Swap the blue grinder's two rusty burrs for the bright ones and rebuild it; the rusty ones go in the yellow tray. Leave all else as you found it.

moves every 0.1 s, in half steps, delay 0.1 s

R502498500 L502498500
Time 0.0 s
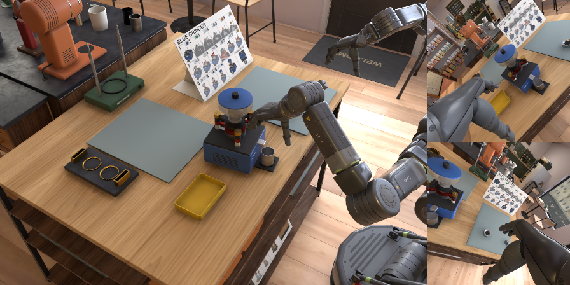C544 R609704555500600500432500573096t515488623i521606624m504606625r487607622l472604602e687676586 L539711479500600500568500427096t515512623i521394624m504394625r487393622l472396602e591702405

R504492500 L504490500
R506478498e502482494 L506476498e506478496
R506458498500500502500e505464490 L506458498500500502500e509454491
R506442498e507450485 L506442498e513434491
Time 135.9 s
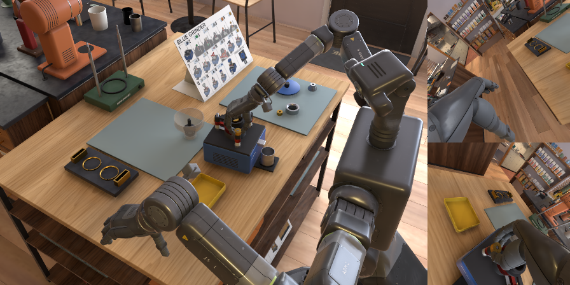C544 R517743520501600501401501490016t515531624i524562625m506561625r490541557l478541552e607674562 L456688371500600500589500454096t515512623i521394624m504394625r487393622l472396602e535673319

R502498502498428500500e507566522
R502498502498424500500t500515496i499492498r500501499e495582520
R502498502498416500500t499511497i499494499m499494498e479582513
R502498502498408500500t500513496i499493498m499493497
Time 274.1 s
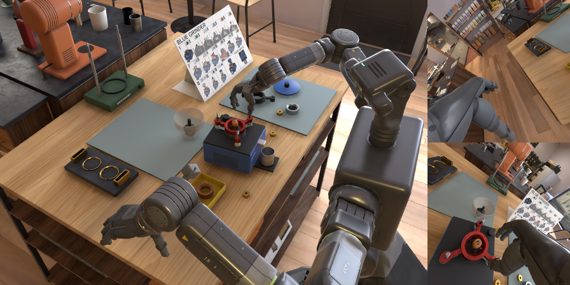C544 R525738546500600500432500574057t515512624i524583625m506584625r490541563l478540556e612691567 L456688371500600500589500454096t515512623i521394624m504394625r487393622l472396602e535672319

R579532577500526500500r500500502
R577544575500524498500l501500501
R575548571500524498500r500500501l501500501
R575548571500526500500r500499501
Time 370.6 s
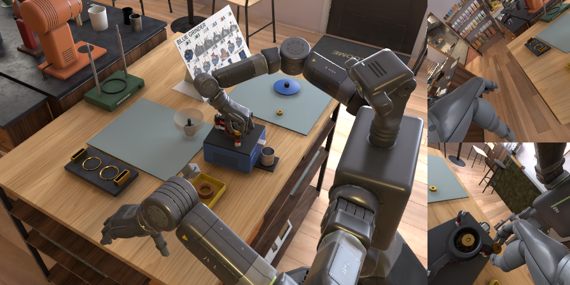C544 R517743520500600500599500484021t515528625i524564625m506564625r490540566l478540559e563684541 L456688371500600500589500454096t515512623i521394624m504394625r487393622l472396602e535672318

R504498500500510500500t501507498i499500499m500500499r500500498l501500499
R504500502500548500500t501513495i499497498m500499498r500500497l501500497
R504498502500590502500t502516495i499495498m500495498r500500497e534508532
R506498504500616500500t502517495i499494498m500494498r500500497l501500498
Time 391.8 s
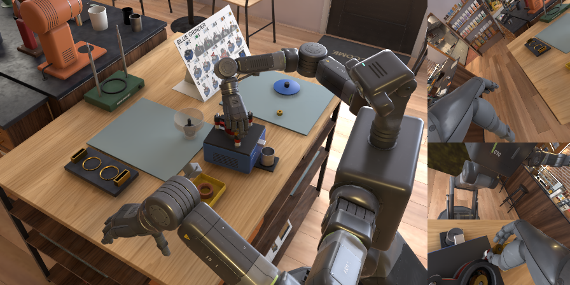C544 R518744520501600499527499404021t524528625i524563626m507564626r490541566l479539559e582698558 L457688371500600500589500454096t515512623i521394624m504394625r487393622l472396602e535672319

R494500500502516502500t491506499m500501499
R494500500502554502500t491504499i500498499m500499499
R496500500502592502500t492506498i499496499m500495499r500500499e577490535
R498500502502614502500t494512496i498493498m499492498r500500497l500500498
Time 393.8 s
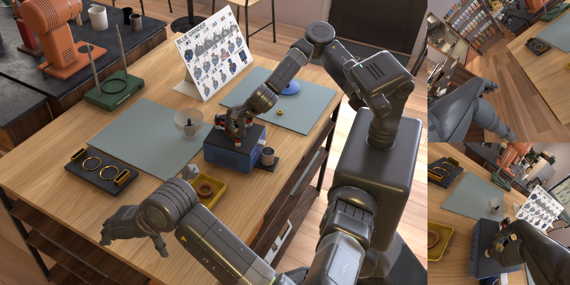C544 R515744519499600499456501590005t522539623i523553624m509565626r490543556l478542551e579678552 L455688371500600500589500454096t515512623i521394624m504394625r487393622l472396602e535672319

R522500507502622496500e427452423
R526500504502622496500i500497498e436446418
R530500502502616494500m495487495e449458427
R534502500502578494500i499494498e467482454
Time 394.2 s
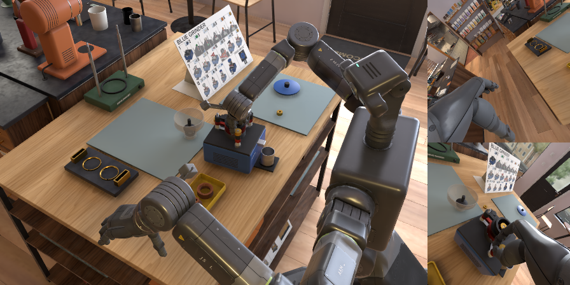C544 R513744520497600499524502597000t517544621i523553624m512564626r490543556l478542551e569671541 L455688371500600500589500454096t515512623i521394624m504394625r487393622l472396602e535672318

R528502494500538496500
hold
Rt492509497
R514504493500500498500
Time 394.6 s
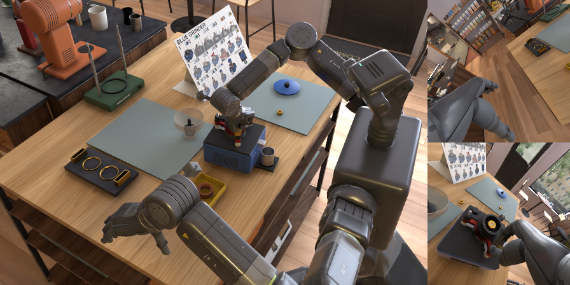C544 R516744521499600500556501583002t525541622i523553624m506562625r490543556l478542551e565668536 L456688372500600500589500454096t515512623i521394624m504394625r487393622l472396602e535673319

hold
R514504493
hold
R513504491500504500500
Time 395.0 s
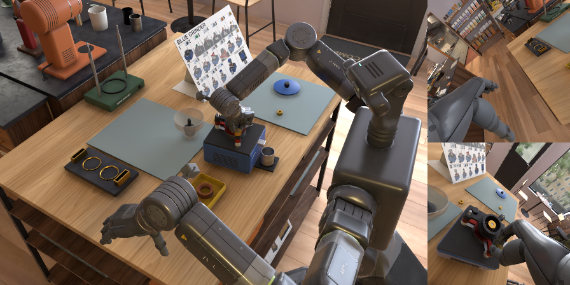C544 R516744521500600500556500583001t525541622i523553624m506562626r490543556l478542551e565668536 L456688372500600500589500454096t515512623i521394624m504394625r487393622l472396602e535673318

R513502491t492507497i499495498m500490496
R513498491t492507498
R512496493
hold
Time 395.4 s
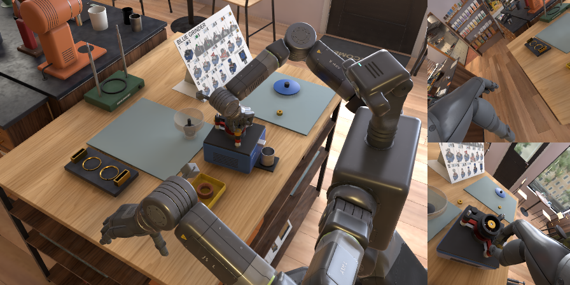C544 R516743521499600500557500582002t525541622i524553624m507563626r490543556l478542551e565668536 L456688372500600500589500454096t515512623i521394624m504394625r487393622l472396602e535673318

Rt491506498i498496499
Rt491504499i498497499m499491497
R512498493t491502499i499497499m499492497
Rt492501499i499498499m499492497
Rt491497501i500502500m500496498r500499502l500499501
Rt490489502i500510501m500502499r500499504l500499503
Rt490484502i501515501m500506499r500498508l501497506
Rt489485501i500513500m500506499l501498507
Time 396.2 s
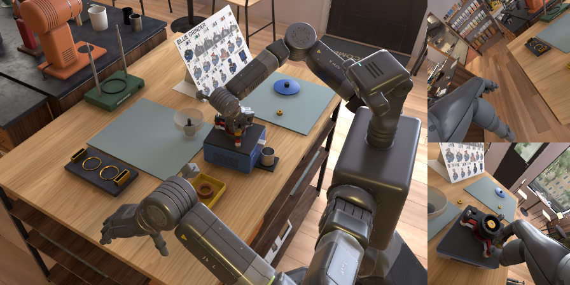C544 R516743520500600500557500582013t524535624i524561626m506565626r490542559l478541553e565668536 L456688371500600500589500454096t515512623i521394624m504394625r487393622l472396602e535673318

Rt492490500i499508500r500499505
Rt498497500i499503500
R498500506500498500500t501500500i499500500
Ri500499500r500500501
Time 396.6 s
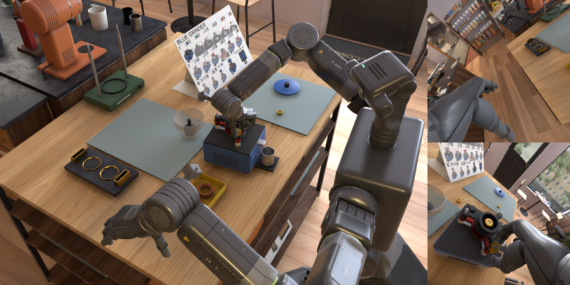C544 R518743519500600500557500582033t514522624i524571626m506570625r490540565l479539559e565668536 L457688371500600500589500454096t515512623i521394624m504394625r487393622l472396602e535672319

hold
hold
hold
hold
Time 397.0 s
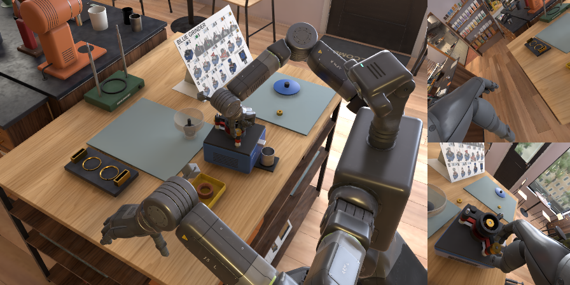C544 R517743520500600500556500583032t515523624i524570626m506570625r490540566l479539559e565668536 L456688371500600500589500454096t515512623i521394624m504394625r487393622l472396602e535672319

hold
R502498502
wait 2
R504482500
R504466504e509470489
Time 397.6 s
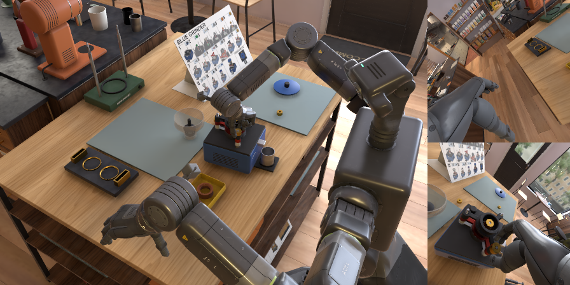C544 R517743520500600500556500583032t515523624i524570626m506570625r490540566l479539559e565668536 L456688371500600500589500454096t515512623i521394624m504394625r487393622l472396602e535672319

R513456519500492500500e526452494
R527458538500482500500e545456513
R546476565500476500500e565476544
R560498588500476500500
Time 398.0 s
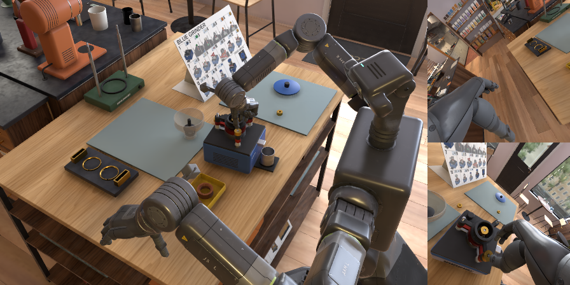C544 R522735526500600500548500588031t515523624i524570626m506570625r490540566l479539559e574660539 L456688371500600500589500454096t515512623i521394624m504394625r487393622l472396602e535672319

R565512600500476500500
R565518600500474500500
R563526596500474500500
R562534594500474500500e600540563
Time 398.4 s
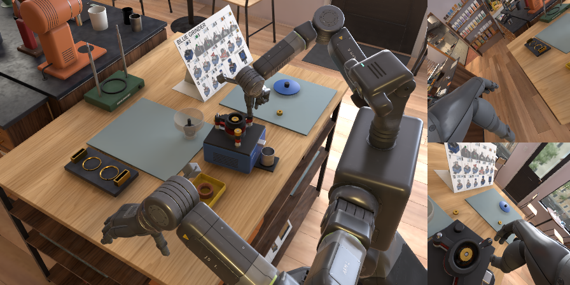C544 R533738544500600500534500594031t515523624i524570626m506570625r490540566l479539559e588662549 L456688372500600500589500454096t515512623i521394624m504394625r487393622l472396602e535672319

R560542590500474500500e600564563
R560550588502472500500e606586561
R558558586502474500500e608602553
R558562586500474502500e607596535
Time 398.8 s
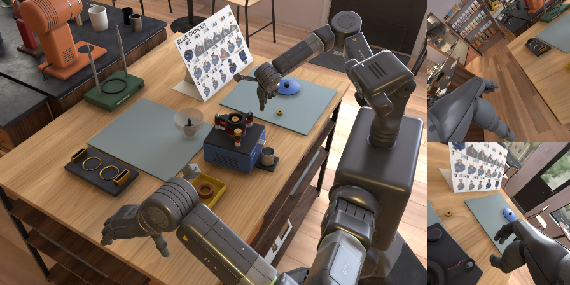C544 R544747561500600500516500599031t515523624i524570626m506570625r490540566l479539559e608673562 L456688371500600500589500454096t515512623i521394624m504394625r487393622l472396602e535672319

R556564584500476502500e606586521
R554564583502474502500e603580509
R554564583502474500500e596568500
R554562583500476500500e588548490
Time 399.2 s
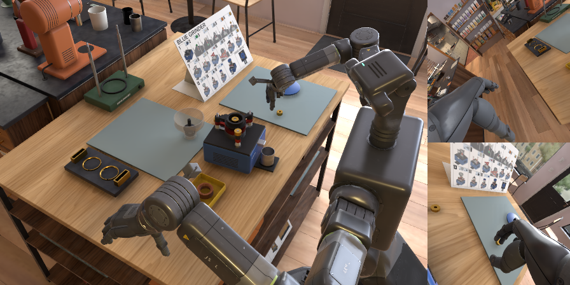C544 R556761580500600500496500600031t515523624i524570626m506570625r490540566l479539559e633694567 L457688371500600500589500454096t515512623i521394624m504394625r487393622l472396602e535672319

R549558577500476500500
R545552569500478502500
R534540554502484502500
R525530538500490502500
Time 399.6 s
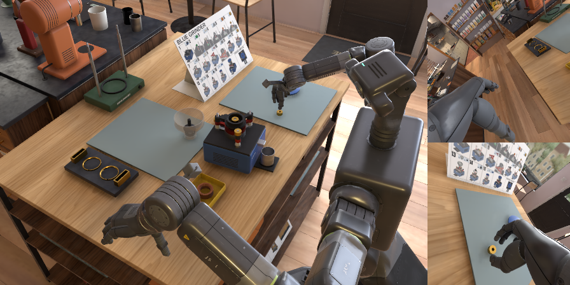C544 R565771592500600500483500599031t515523624i524570626m506570625r490540566l479539559e644699565 L457688371500600500589500454096t515512623i521394624m504394625r487393622l472396602e535672319

R511516519500494500500
R503506508
hold
hold
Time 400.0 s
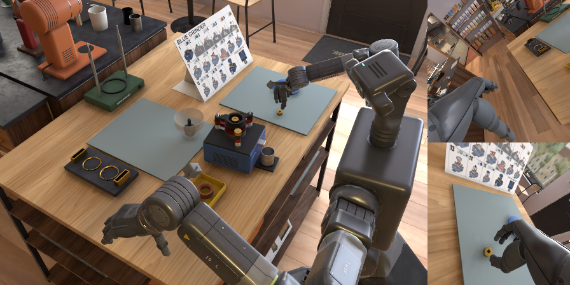C544 R567774596500600500479500598031t515523624i524570626m506570625r490540566l479539559e647701564 L457688371500600500589500454096t515512623i521394624m504394625r487393622l472396602e535672319

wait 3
R496500500
hold
hold
R500498500
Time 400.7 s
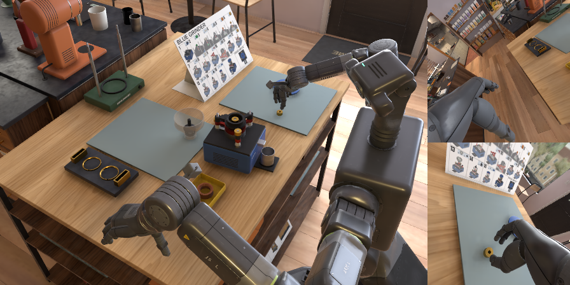C544 R567774596500600500479500598031t515523624i524570626m506570625r490540566l479539559e647700564 L457688371500600500589500454096t515512623i521394624m504394625r487393622l472396602e535672319

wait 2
Rt500499500i500502500m500499500
Rt500492502i499510502m499492496
Rt500479502i496523502m498481479
Rt500471499i494529498m499475460
Rt500474497i494523496m501484459
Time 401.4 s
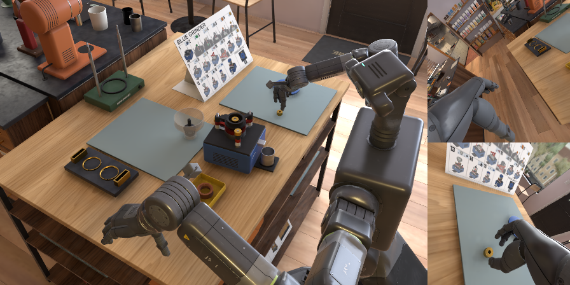C544 R567774596500600500479500598042t515514626i522583628m505559617r490540566l479539559e647700564 L457688371500600500589500454096t515512623i521394624m504394625r487393622l472396602e535672319

Ri495511496m501496477
Rm501498491
Rm500500495
Rm500500496
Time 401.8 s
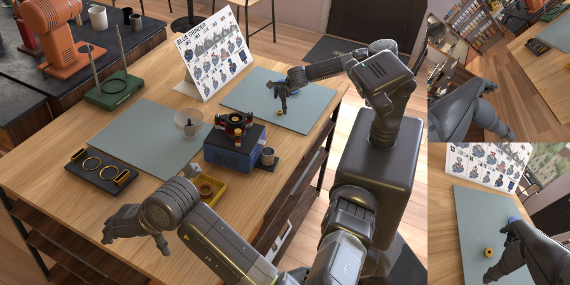C544 R567774596500600500479500598069t515488623i515601625m506543577r490540566l479539559e647700564 L457688371500600500589500454096t515512623i521394624m504394625r487393622l472396602e535672319

Rt500505501i500496500
R498500500500498500500t500510501i500490500
Rt500514501i500491500
R500500500500500500500t500513500
